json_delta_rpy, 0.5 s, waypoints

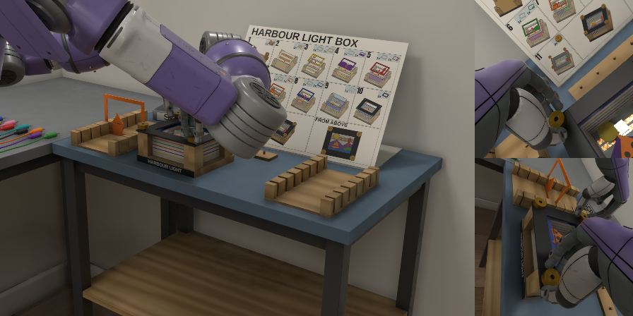R 476 -73 90, -1 -1 -100, 50 86 -1, 23, tips 14 28 124, 23 66 125, 7 65 125, -10 41 59. L 594 73 91, 0 1 -100, -99 15 0, 23, tips 14 -28 124, 24 -66 125, 7 -65 125, -10 -40 60. Base. Camera -519 -898 503, 77 55 -34, 59 -81 2

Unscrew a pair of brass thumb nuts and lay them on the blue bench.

{"right": {"position": {"x": 1.5, "y": 0.6, "z": 0.8}, "rotation": {"roll": 0.2, "pitch": -0.6, "yaw": -59.4}, "grip": 0.05, "thumb": {"thumb_x": 1.0, "thumb_y": 3.8, "thumb_z": 1.0}, "index": {"index_x": -0.1, "index_y": -3.0, "index_z": 0.2}, "middle": {"middle_x": 0.0, "middle_y": -4.0, "middle_z": 1.0}, "ring": {"ring_x": 0.0, "ring_y": 0.0, "ring_z": 7.0}}, "left": {"position": {"x": 0.9, "y": 0.4, "z": 0.3}, "rotation": {"roll": -0.1, "pitch": -0.1, "yaw": -59.2}, "grip": 0.18, "thumb": {"thumb_x": 1.0, "thumb_y": -3.2, "thumb_z": 0.3}, "index": {"index_x": 0.0, "index_y": 3.5, "index_z": 0.0}, "middle": {"middle_x": -1.0, "middle_y": -0.8, "middle_z": 0.1}, "ring": {"ring_x": 0.0, "ring_y": 0.0, "ring_z": 6.1}}}
